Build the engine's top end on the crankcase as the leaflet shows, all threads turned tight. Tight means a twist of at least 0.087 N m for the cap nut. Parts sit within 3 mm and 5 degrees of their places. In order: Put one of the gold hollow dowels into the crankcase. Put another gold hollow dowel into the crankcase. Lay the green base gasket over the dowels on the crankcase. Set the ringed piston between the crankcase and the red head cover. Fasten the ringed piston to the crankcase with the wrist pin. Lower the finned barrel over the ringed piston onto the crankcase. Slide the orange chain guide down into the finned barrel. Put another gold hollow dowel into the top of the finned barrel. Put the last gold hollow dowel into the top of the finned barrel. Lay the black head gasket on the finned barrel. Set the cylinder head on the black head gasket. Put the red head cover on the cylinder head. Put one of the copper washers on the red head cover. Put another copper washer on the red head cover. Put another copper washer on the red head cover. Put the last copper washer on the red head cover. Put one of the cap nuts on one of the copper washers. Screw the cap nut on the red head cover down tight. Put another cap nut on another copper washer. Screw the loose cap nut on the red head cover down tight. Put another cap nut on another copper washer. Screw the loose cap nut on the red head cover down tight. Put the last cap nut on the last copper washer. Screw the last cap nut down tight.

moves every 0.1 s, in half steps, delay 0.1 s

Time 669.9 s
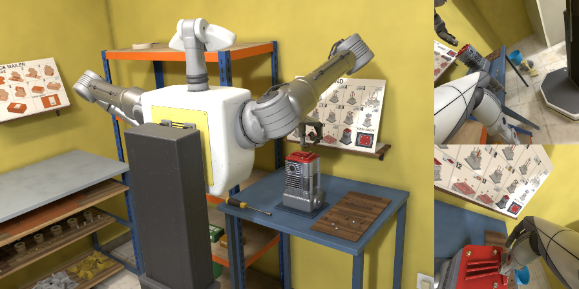C519 R582641640506599490595497530005t517535622i519566624m506546580r489544571e601546575 L450680649500600500406500535074t509510633i516388634m506453581r489457572e368566648

R496510505499486502500e499506504
R498516508499482502500e499506504
R497518510499480502500e504514501
R498514506499480502500e510514495
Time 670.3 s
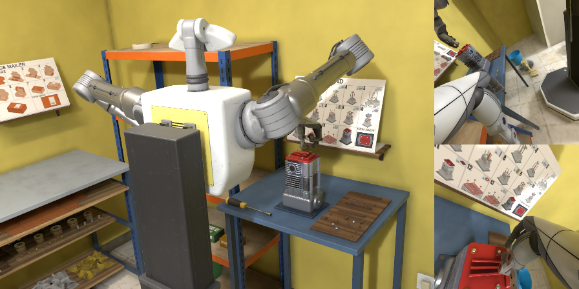C519 R581645642506599490591499542004t517536622i519566624m506546580r489544571e602548576 L450680649500600500406500535074t509510633i516388634m506453581r489457572e368566648

R500506500501480503500e512506489
R501500496501480503500
R501500496499482502500
R501504496499490502500
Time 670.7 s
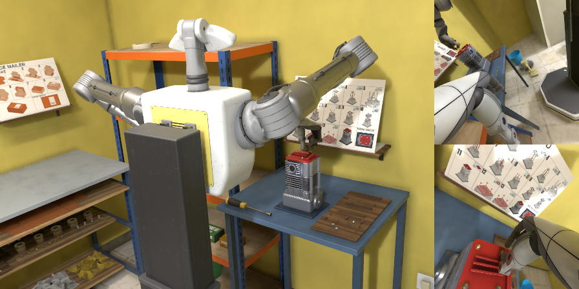C519 R581646643506599490584500555004t517536622i519566624m506546580r489544571e604548573 L450680649500600500406500535074t509510633i516388634m506453581r489457572e368566648

R499510496499496502500
R501512498
R501512498
R501508496502500501500
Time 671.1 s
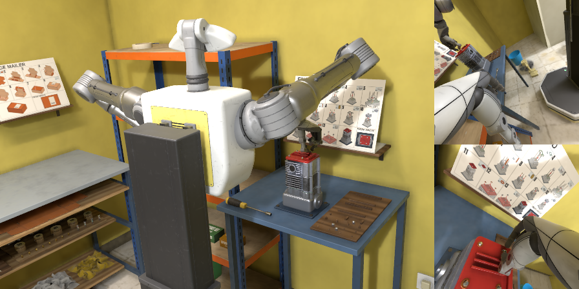C519 R581649643506599490583501556004t517536622i519566624m506546580r489544571e605550573 L450680649500600500406500535074t509510633i516388634m506453581r489457572e368566648

hold
hold
Rt500501500i499498500
Rt501505500i500495500
Ri500495500
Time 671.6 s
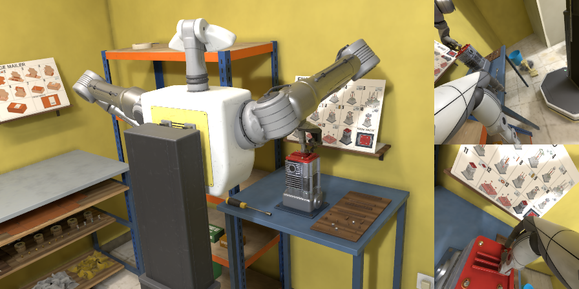C519 R581649642505599491583501556003t517537622i519565624m506546580r489544571e605550573 L450680649500600500406500535074t509510633i516388634m506453581r489457572e368566648

Ri501494500
Rt501505500i501495500
Rt500504499i500496498
Rt500505498i500495497m500501499r500500499
